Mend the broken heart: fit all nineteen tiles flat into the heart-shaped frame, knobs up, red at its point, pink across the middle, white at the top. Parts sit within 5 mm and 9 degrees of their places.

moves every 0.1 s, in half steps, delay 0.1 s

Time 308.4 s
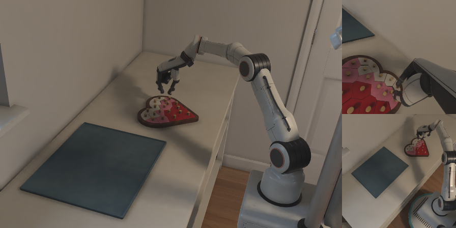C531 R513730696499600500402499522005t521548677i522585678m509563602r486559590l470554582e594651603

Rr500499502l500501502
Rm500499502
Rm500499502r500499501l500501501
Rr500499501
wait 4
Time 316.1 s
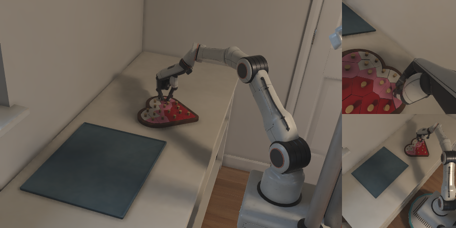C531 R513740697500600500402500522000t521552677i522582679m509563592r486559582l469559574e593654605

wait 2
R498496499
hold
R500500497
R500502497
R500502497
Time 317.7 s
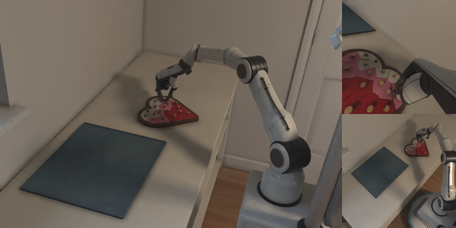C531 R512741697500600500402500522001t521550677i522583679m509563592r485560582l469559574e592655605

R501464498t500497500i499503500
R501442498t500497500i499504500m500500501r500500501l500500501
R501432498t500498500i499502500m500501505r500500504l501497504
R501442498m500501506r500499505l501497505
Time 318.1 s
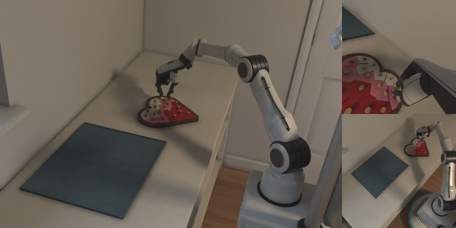C531 R512732697500600500402500522006t521547677i522586679m509563593r486559583l469558575e593653604

R501460498t500501499i500499499m499501506r500500505l500499503
R503482497r500501505l500500502
R501494496m500500503r500500503l501500502
Rm500500503r500500503l501500502
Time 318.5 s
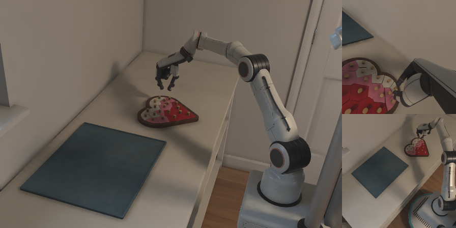C531 R512725697500600500402500522006t521548676i522586678m509564599r486559589l469556579e593652603

Rm500500503r500499502l501500502
Rr500499502l500500502
R502494494500504500500m500499502l500500503
R503490490500510500500r500499502
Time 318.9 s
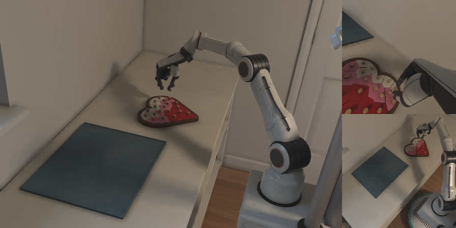C531 R512725697500600500403500522006t521548676i522586678m509564603r486558592l469556582e593652603

R507484482501518498500m500499502l501500502
R509480476501526498500m500499502r500499501
R510476472500530500500
R511474470500532500500
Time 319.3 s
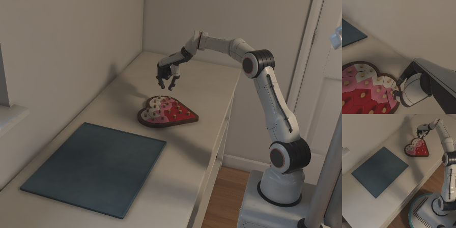C531 R514722693500600500407500538005t521548676i522586678m509562605r486557594l470556584e595645597

R514474470501534498500
R512474469501534498500
R510474469501534498500
R511474470501534498500
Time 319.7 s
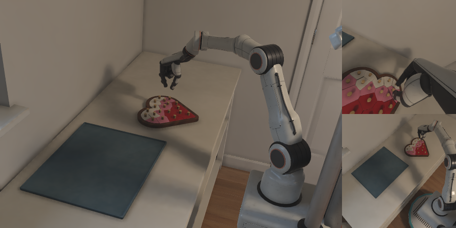C531 R516717687500600500420500560005t521548676i522586678m509562606r486557594l470556584e598635586

R511474470501534498500
R511474470500534497500
R510478472500530497500
R509482479501524498500
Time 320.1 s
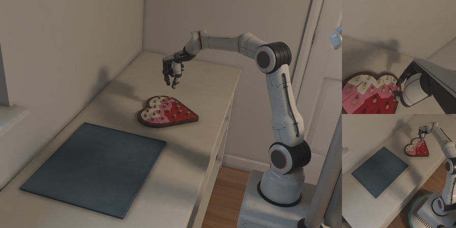C531 R518712681500600500438500579005t521548676i522586678m509562606r486557594l470556584e601629576

R507488485500516500500
R505490491498510499500
R502496494
hold
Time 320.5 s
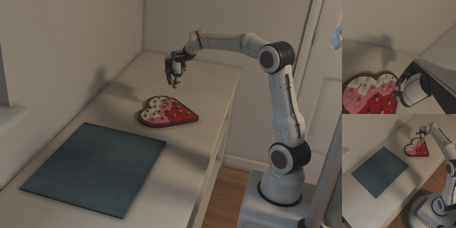C531 R520710679500600500448500585005t521548676i522586678m509562606r486557594l470556584e603627572

hold
hold
hold
hold
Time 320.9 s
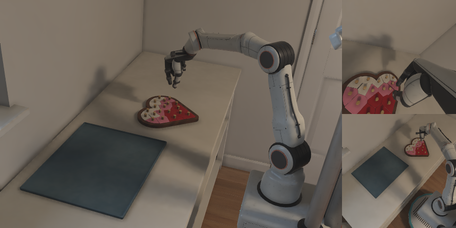C531 R519710679500600500448501585005t521548676i522586678m509562606r486557594l470556584e602627572

hold
hold
hold
hold
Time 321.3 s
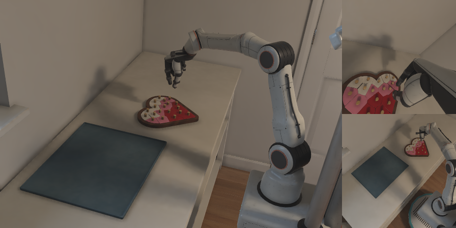C531 R520710679500600500448501585005t521548676i522586678m509562606r486557594l470556584e602627572

done
